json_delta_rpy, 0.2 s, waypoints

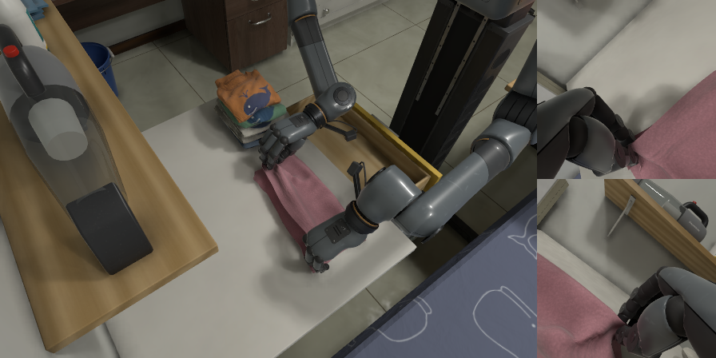R 549 -20 778, 61 -3 -79, 79 -5 61, 0, tips 16 41 122, 24 55 124, 6 56 124, -13 51 121. L 607 225 771, 0 -1 -100, -99 17 0, 0, tips 15 -39 124, 24 -51 125, 6 -48 125, -13 -47 121. Base. Camera 879 423 1496, -34 -47 -82, -81 58 0

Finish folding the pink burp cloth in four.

{"right": {"position": {"x": 7.5, "y": -0.3, "z": -0.7}, "rotation": {"roll": 0.0, "pitch": 0.9, "yaw": 0.0}, "thumb": {"thumb_x": 2.8, "thumb_y": 13.1, "thumb_z": -5.3}, "index": {"index_x": -0.9, "index_y": -9.0, "index_z": -3.3}, "middle": {"middle_x": 0.0, "middle_y": -4.3, "middle_z": -2.0}, "ring": {"ring_x": -0.1, "ring_y": 0.6, "ring_z": 0.0}}, "left": {"position": {"x": 1.5, "y": 0.3, "z": -2.9}, "thumb": {"thumb_x": 3.7, "thumb_y": -24.8, "thumb_z": -9.7}, "index": {"index_x": -0.9, "index_y": 16.2, "index_z": -6.8}, "middle": {"middle_x": 0.0, "middle_y": 6.4, "middle_z": -3.1}, "ring": {"ring_x": -0.1, "ring_y": -0.8, "ring_z": 0.0}}, "base": {"forward": 0.1, "left": 0.0, "turn_left": 0.0}}
